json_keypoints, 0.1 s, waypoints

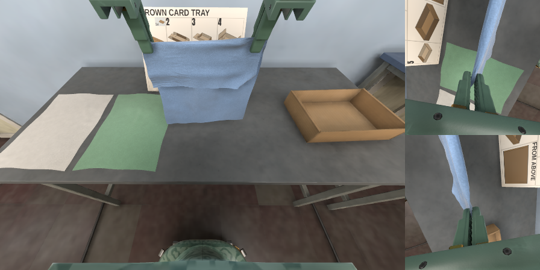R 532 -104 290, 31 2 -95, 95 3 31, 2. L 529 106 292, 31 1 -95, -95 -2 -31, 8. Base. Head 0 54. Camera 238 0 398, 58 0 -81, 0 -100 0
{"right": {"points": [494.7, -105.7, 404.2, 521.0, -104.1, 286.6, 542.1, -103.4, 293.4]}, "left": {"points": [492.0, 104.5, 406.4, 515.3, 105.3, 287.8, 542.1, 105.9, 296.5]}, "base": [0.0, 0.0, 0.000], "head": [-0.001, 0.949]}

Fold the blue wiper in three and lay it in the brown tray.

{"right": {"points": [493.1, -105.1, 422.8, 522.5, -103.2, 306.1, 541.4, -102.5, 312.6]}, "left": {"points": [488.4, 105.1, 423.9, 515.3, 106.2, 306.3, 539.1, 106.9, 314.4]}, "base": [-0.1, 0.0, 0.000], "head": [-0.009, 0.949]}
